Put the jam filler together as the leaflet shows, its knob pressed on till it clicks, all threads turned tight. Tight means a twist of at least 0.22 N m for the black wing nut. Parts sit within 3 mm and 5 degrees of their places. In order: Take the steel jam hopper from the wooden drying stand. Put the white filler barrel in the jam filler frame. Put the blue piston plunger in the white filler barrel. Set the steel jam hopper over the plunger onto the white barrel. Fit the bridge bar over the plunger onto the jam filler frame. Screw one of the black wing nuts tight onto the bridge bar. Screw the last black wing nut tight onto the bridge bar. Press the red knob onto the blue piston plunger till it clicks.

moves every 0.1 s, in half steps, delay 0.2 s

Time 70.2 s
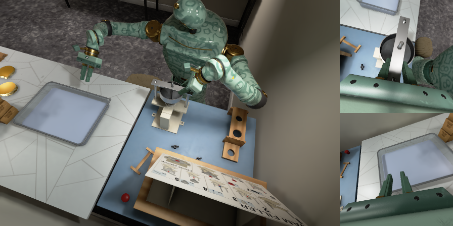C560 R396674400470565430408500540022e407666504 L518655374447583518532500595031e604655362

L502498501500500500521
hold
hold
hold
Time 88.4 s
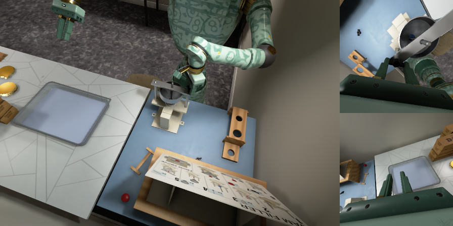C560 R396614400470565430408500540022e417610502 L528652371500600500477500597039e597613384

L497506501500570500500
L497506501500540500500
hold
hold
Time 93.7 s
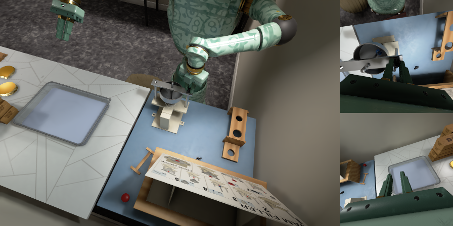C560 R395614400470565430408500540022e417611502 L527652371499600499565500424017e598587383

L505500499498612499500
L505500499499612497500
L505498499499612497500
L505498499498612499500
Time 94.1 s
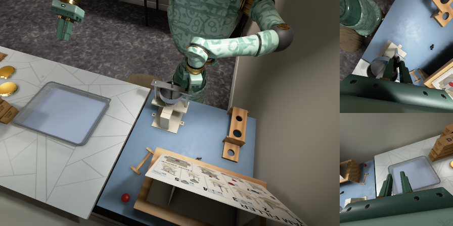C560 R396614400470565430408500540022e417611502 L527652371499600500491500400017e599593382

L504498498498612499500
L504498498498612499500
L504498498498612499500
L504498498498612499500
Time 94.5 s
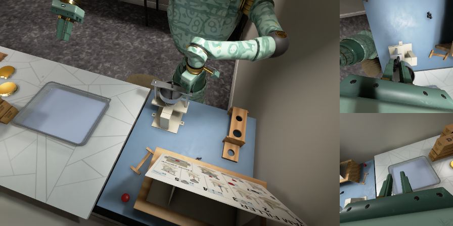C560 R396614400470565430408500540022e417611502 L527652371499600500423499436017e599600382

L504498498498612499500
L504498498498612499500
L503498499498612499500
L503498499498612499500
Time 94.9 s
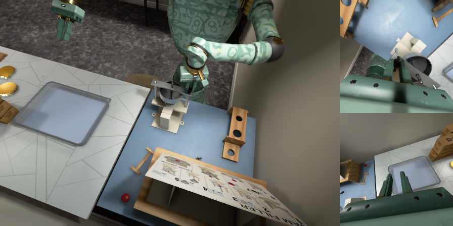C560 R396614400470565430408500540022e417611502 L527652371499600500401499510017e599606383

L503498499498610499500
L503498499498610499500
L503498499498610499500
L501498498498610499500
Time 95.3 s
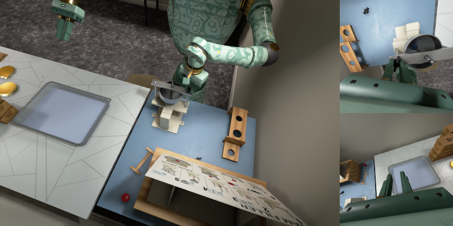C560 R396614400470565430408500540022e417611502 L527652371499600500437500578017e598611384

L500498500498610499500
L500498500498600499500
L500498500500580500500
L502498501500552500500
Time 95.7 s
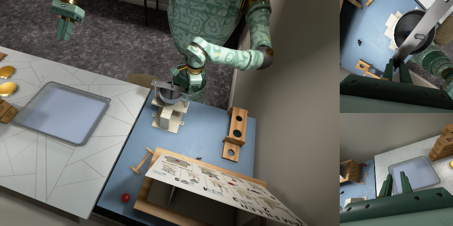C560 R396614400470565430408500540022e417611502 L527652370500600500502500600017e596616385

L502498501500524500500
hold
hold
L502498501500500500535
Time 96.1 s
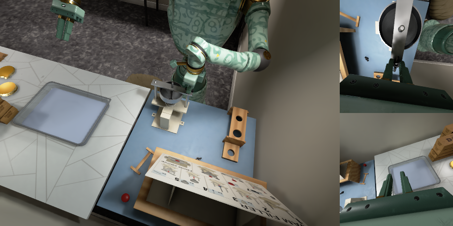C560 R396614400470565430408500540022e417611502 L527652370500600499541501591017e595619385

hold
hold
L500498500
L500498500500496500500
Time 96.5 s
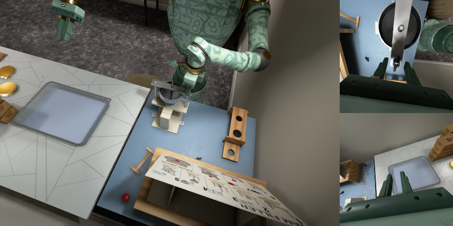C560 R396614400470565430408500540022e417611502 L527652370499600499542501591052e595619385

L500500500500484500500
L502502501500466500500
L502502501500434500500e507490497
L502500501499406502500
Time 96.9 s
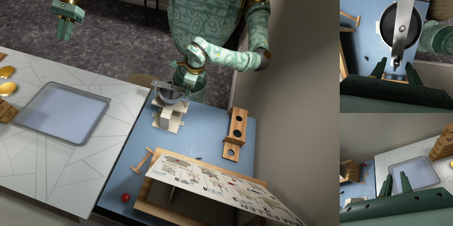C560 R396614400470565430408500540022e417611502 L527652370499600500538501593052e595618385

L502498501499394502500
L502498501500392500500
L500498500500390500500
L500498500500390500500
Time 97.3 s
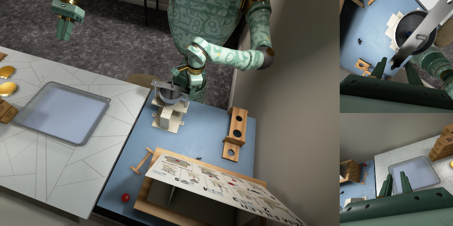C560 R396614400470565430408500540022e417611502 L528652370499600499470501595052e598613384

L502498501499390502500
L502500501499390502500
L502500501500392500500
L500498500500392500500
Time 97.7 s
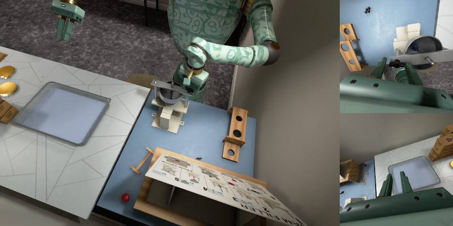C560 R396614400470565430408500540022e417611502 L528652370499600499411500546052e599606383

L500498500500390500500
L502498501499390502500
L502498501499390502500
L502498501500392500500
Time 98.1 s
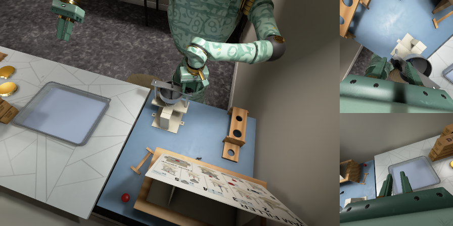C560 R396614400470565430408500540022e417611502 L527652370500600499405499469052e599599382

L500498500502392501500
L500498500499390502500
L502498501499390502500
L502500501500390500500
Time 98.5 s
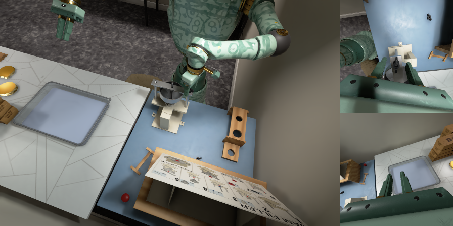C560 R396614400470565430408500540022e417611502 L527652370499600499455499411052e599593382

L502500501502390501500
L500498500501392503500
L500498500499392502500
L502498501500394500500
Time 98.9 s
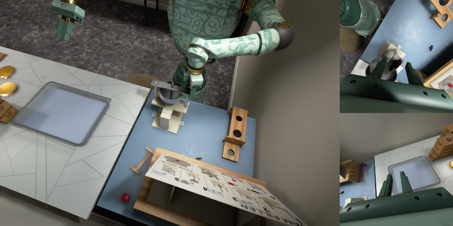C560 R396614400470565430408500540022e417611502 L528652370499600499532500405052e599587383

L502498501500410500500
L500498500500434500500
L499498502500464500500
hold
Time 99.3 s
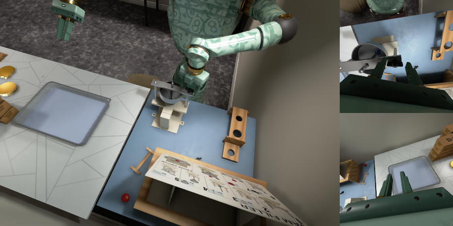C560 R396614400470565430408500540022e417611502 L528652370500600499582500442052e598583384

hold
hold
L502500501500500500460
L502500501500500500460
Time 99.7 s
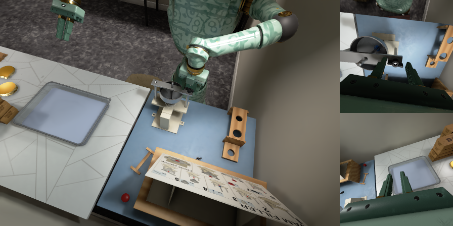C560 R396614400470565430408500540022e417611502 L527652370500600499590500456052e597582384

L504500498500500500460
L505500496500500500490
L505500496500510500490
L505500496500530500490
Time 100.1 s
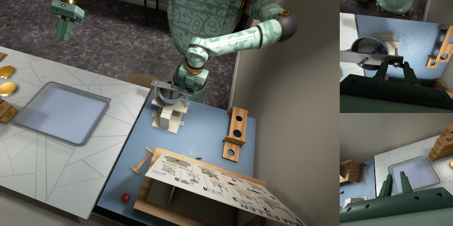C560 R396614400470565430408500540022e417611502 L527652371499600499590500456039e597582384

L507500497500556500500
L507500497500584500500
L505500499500602500500
L505500499500608500500
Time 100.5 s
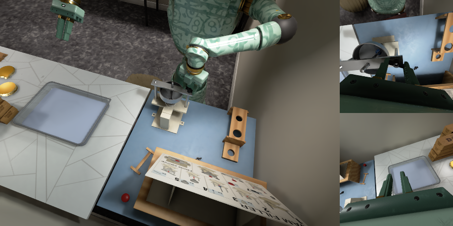C560 R395614400470565430408500540022e417611502 L527652371499600499574500433039e598584384

L505500499500610500500
L505500499500610500500
L505500499500610500500
L505498499499610497500
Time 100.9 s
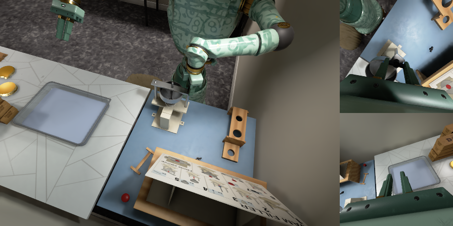C560 R396614400470565430408500540022e417611502 L527652371499600499507499400039e599590383

L505498499499610497500
L505498499499610497500
L505498499499610497500
L504498498499610497500
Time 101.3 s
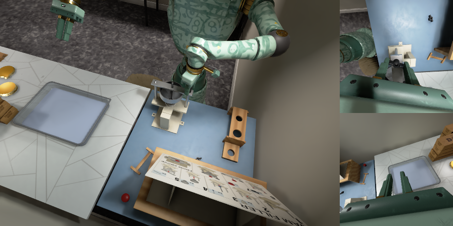C560 R396614400470565430408500540022e417611502 L527652371499600499428499431039e599598382

L504498498499610497500
L504498498499610497500
L504498498499610497500
L504498498499610497500
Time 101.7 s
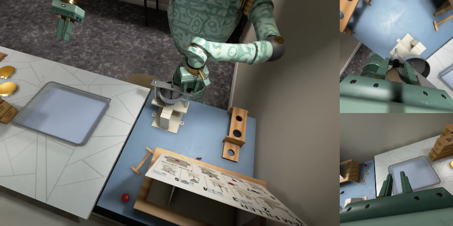C560 R396614400470565430408500540022e417611502 L527652371499600500400499501039e599604382

L504498498498610499500
L504498498498610499500
L503498499498610499500
L503498499498610499500
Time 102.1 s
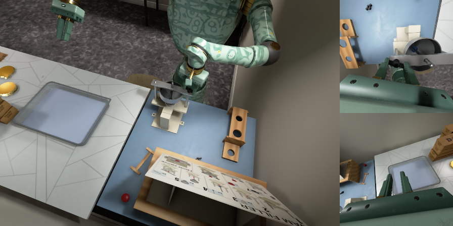C560 R396614400470565430408500540022e417611502 L527652371499600500430499571039e598610383

L503498499498610499500
L503498499498610499500e488532509
L503498499498598499500
L503498499498578499500
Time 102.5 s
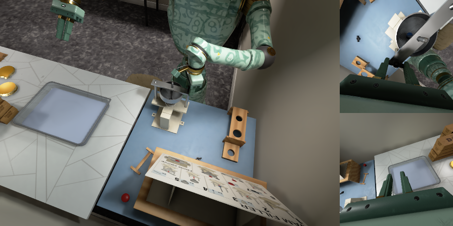C560 R396614400470565430408500540022e417611502 L527652371499600500491500600039e597614384

L503498499497550501500
L503498499497524501500
hold
hold
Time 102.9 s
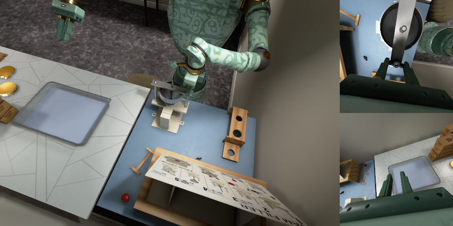C560 R396614400470565430408500540022e417610502 L527653370499600500539500592039e595619386

L503498499497498501513
hold
hold
L499498502498500499500
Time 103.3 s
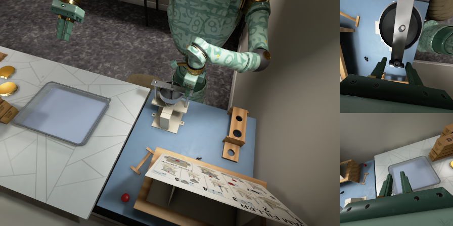C560 R396614400470565430408500540022e417610502 L528652370499600500540500592052e595619386

L499500502498498499500
L499500502500484500500
L502500501500464500500
L502500501500434500500
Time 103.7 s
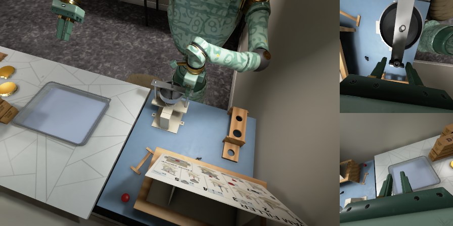C560 R396614400470565430408500540022e417610502 L527652370499600499538501592052e595619386

L502500501500408500500
L500498500499396502500
L500498500499392502500e506476494
L502498501500392500500
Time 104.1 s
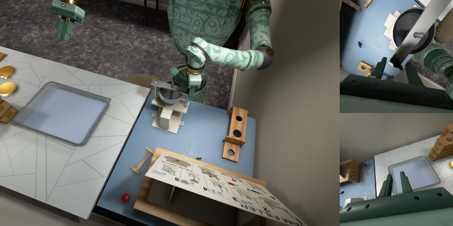C560 R396614400470565430408500540022e417610502 L527653370500600499488501599052e597615385

L502500501500392500500
L500500500499392502500
L500498500499392502500
L502498501500392500500
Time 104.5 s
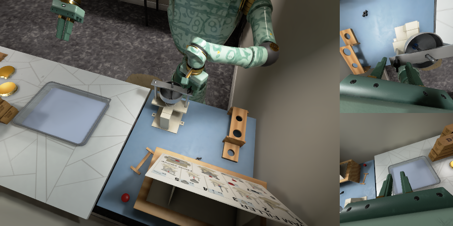C560 R396614400470565430408500540022e417610502 L527653370500600499416500554052e598608383

L502498501502390501500
L502498501499390502500
L502498501499392502500
L502498501500392500500
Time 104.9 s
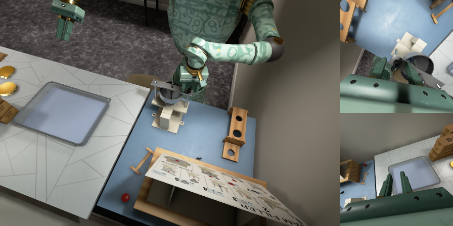C560 R396614400470565430408500540022e417610502 L527653370499600499401499488052e599603383

L500498500500392500500
L500500500500392500500
L500500500499392502500
L502498501499392502500
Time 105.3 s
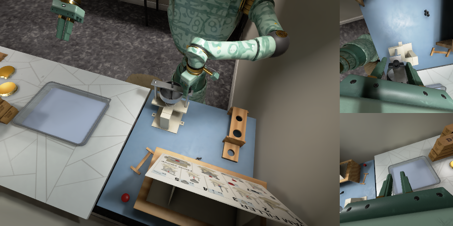C560 R396614400470565430408500540022e417610502 L527653370500600499445499416052e599595382

L502498501501392503500
L502498501502392501500
L500498500500392500500
L499498502500392500500
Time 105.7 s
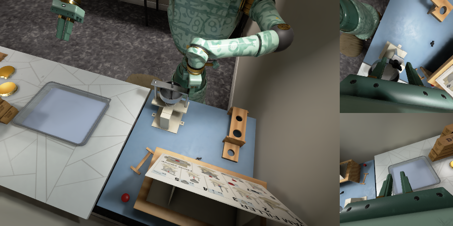C560 R396614400470565430408500540022e417610502 L527653370499600499511499401052e599591383

L502498501499394502500
L502498501499412502500
L502498501500434500500
L500500500502464501500
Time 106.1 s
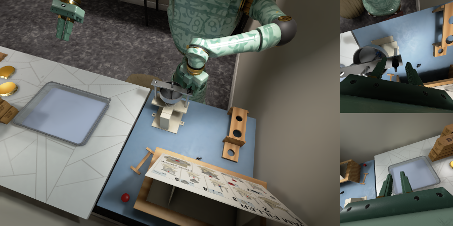C560 R396614400470565430408500540022e417610502 L527653370499600499576500435052e598585383

hold
L502500501500498500500
hold
hold
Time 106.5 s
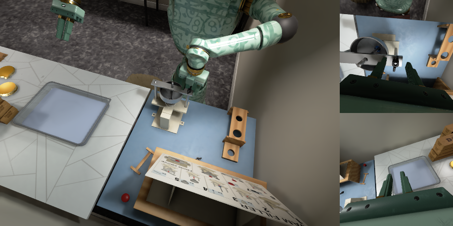C560 R396614400470565430408500540022e417610502 L527653370499600499589501454052e597583384

L500498500500502500460
L500498500500500500460
L502500501500500500466
hold
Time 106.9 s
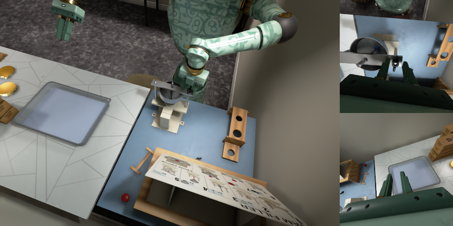C560 R396614400470565430408500540022e417610502 L527653370499600499589501454020e597583384

L505500499500504500500
L505500499500520500500
L505500499500542500500
L505500499498572499500
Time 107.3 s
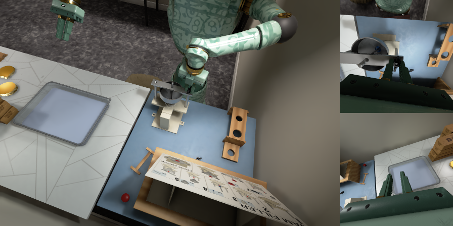C560 R396614400470565430408500540022e417610502 L527653371499600499588500452017e597583384

L505500499498598499500
L505500499498612499500
L505500499498616499500
L505500499499616497500
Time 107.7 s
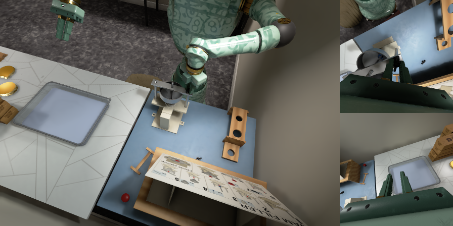C560 R395614400470565430408500540022e417610502 L527653371499600499540500408017e598588383

L505500499498616499500
L505500499498616499500
L505500499498616499500
L505498499498616499500
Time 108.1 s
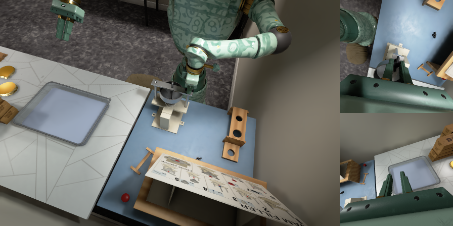C560 R396614400470565430408500540022e417610502 L527653371499600500470499405017e599594382

L504498498498616499500
L504498498498616499500
L504498498498616499500
L504498498498616499500
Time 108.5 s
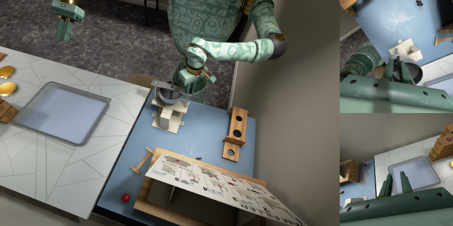C560 R396614400470565430408500540022e417610502 L527653371499600500406499467017e599601382

L504498498498614499500
L504498498498612499500
L502498497498608499500
L501498498498604499500
